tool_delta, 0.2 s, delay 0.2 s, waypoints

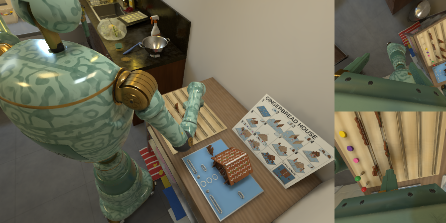R 171 813 645, 1 100 -1, 88 0 47, 0. L -431 422 843, 0 100 0, 96 0 -29, 110. Base. Camera 942, 3 77 64, 100 -3 0

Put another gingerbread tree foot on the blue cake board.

R550498513500501499524 L500500500 B500500500
